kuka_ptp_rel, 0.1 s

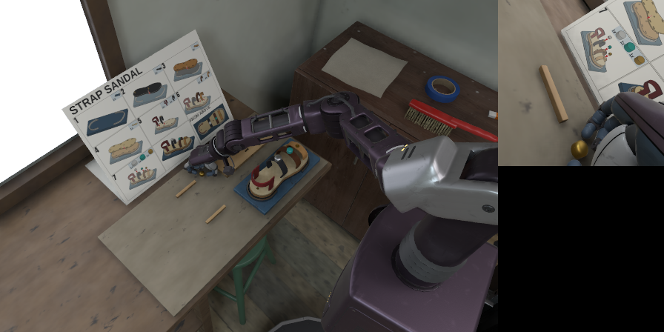R joints 62 45 -89 75 65 -31 15, 578 -200 6, 0 0 -100, 90 43 0, 15, tips 14 20 90, 14 58 91, 6 37 62, -8 33 56, -18 33 50. Torso joints 733. Base. Camera 137 290 960, 30 -50 -81, -84 -54 3

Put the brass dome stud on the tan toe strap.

GRIP(10.5)
SET_thumb({thumb_x 0.1, thumb_y 5.2, thumb_z -0.2})
SET_index({index_x 0.2, index_y -4.3, index_z 0.5})
